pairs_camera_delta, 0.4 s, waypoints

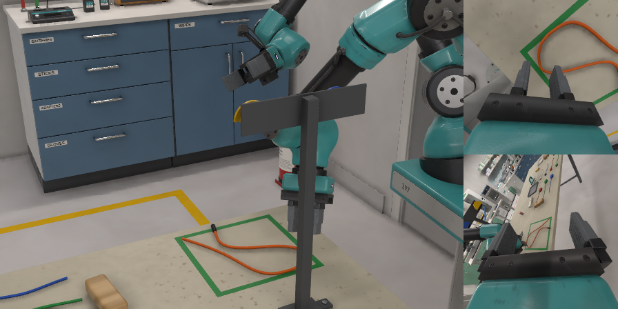R 23 -187 1473, -68 45 -59, -54 23 81, 94. L 145 145 1228, -9 99 -5, -92 -6 38, 36. Camera 686, -1 -92 -40

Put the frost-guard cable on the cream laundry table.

R: position x=+0 y=+0 z=+0 | L: position x=-62 y=-40 z=+27 rotation rx=+0.6 ry=-11.5 rz=-3.5
